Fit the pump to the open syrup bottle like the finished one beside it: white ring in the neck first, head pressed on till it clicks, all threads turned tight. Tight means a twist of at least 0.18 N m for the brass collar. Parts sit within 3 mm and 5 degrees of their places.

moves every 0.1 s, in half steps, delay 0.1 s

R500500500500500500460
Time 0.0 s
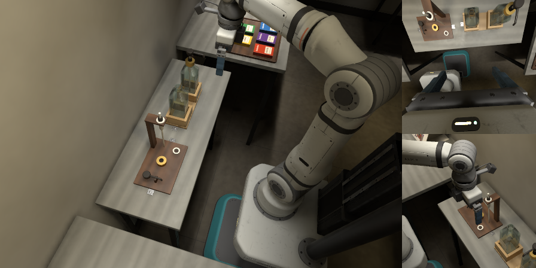C557 R526637408500600500527500596110e579583333

R496508497500500500460
R492520493500500500460
R483544484500500500460
R472568476501500502460
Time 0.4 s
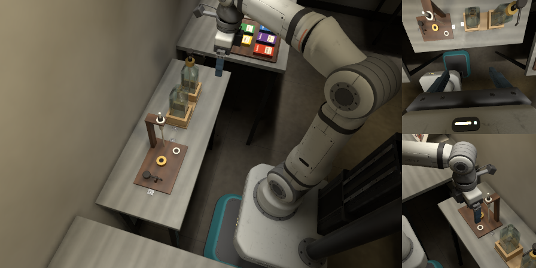C557 R525640407500600500527500596090e579583333

R465584471501500502460
R462588470501500502467
R462590470
R463592467500500504500
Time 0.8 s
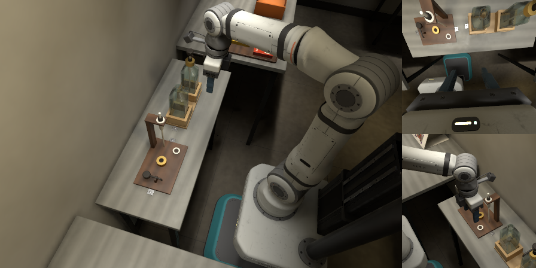C557 R517658401499600501527500596054e579583333

R463592467
R461592468502500504500
R461592471502500504500
R462590470500500504500
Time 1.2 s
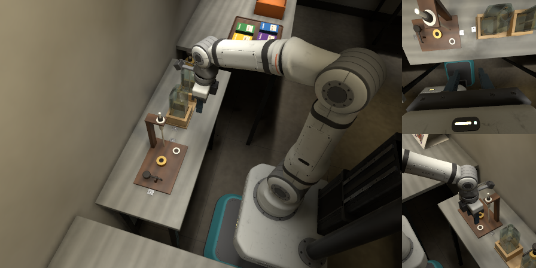C557 R509679394497600501527499596044e575583336

R464590469501500506500
R461592468501500506500
R461590468501500506500
R461590468501500506500
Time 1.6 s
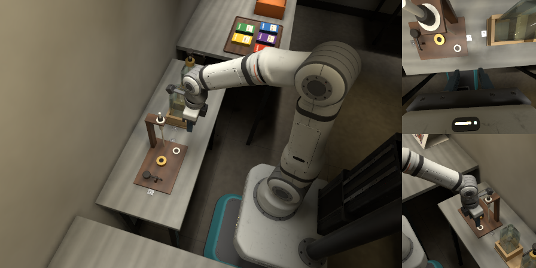C557 R501698387493600502527500596044e566584342

R464588469501500506500
R465586471503500505500
R470570477
R480546483500498504500
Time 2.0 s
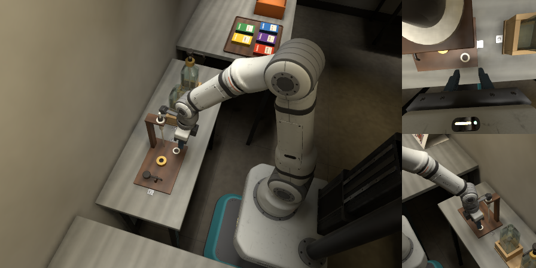C557 R493717381490599503527499596044e553588348

R491524491
R496510497
R497502499
hold
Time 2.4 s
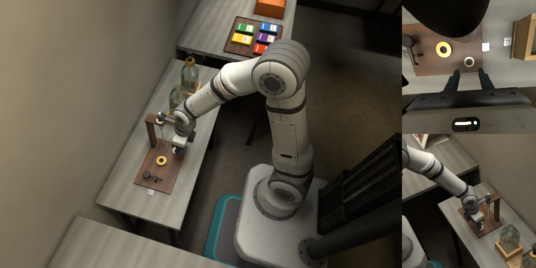C557 R491722379488599503527500596044e547590350

hold
hold
R496510502
R493522504
R487532506
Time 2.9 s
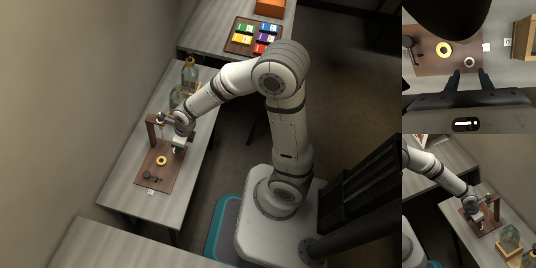C557 R491723379488599503527500596044e546591350

R486536507500502500500
R487534505
R488526504
R494514501
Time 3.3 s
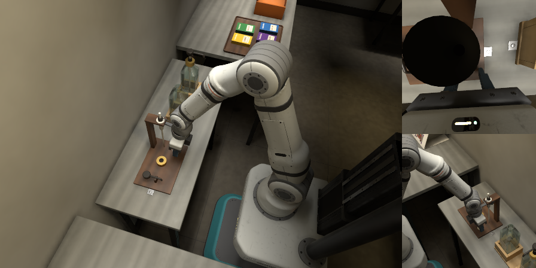C557 R488729381489599503528500596044e539595354

hold
hold
R502498499500500500476
hold
hold
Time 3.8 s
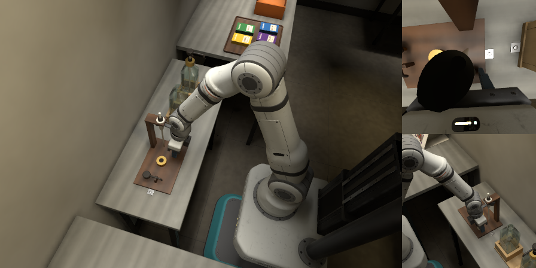C557 R487732381489599503528500596044e538596355

hold
hold
hold
hold
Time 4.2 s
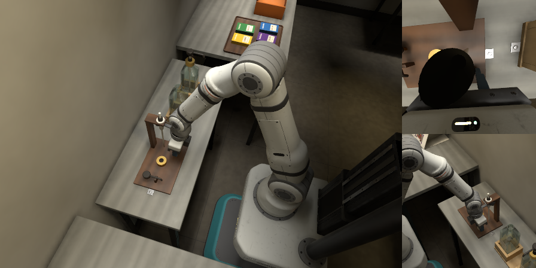C557 R487732381489599503528500596029e538596355

hold
R501498502
R506484499
R513466500
R522440513
